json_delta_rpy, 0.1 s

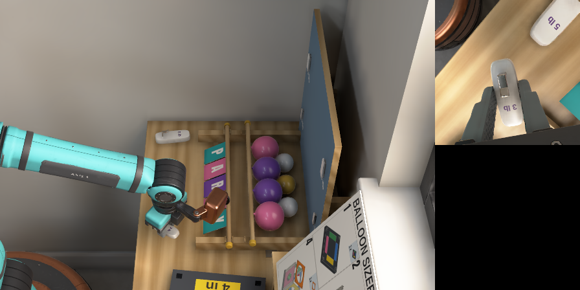R 503 -93 872, -2 16 -99, 78 62 9, 27. Camera 298 -1176 2358, 20 65 -73, 96 -29 1

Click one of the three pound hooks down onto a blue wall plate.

{"arm": {"position": {"x": 16.3, "y": -7.8, "z": 11.0}, "rotation": {"roll": -3.6, "pitch": -7.0, "yaw": 2.0}, "grip": 0.00}}
